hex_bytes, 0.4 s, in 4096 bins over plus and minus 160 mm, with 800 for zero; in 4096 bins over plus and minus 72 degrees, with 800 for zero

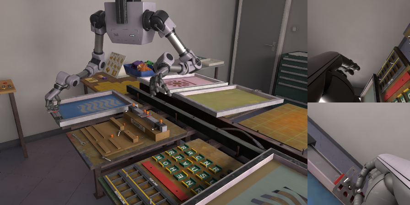R -679 631 1499, 0 100 2, -75 1 -67, 4, tips 15 32 108, 22 59 109, 5 43 68, -11 40 60, -27 38 55. L 37 386 1099, 29 74 -61, 71 26 65, 96, tips 15 12 123, 26 -105 124, 5 -106 125, -16 -106 122, -40 -102 103. Base. Camera 668, 0 36 93, 100 0 0

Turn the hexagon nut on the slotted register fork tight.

81B80E7F67F17FF45BF5C8008008008008008008007FE8228017FE81C8007FF80E800800800800800800000800800800800800800800800800800800800800800800800800800
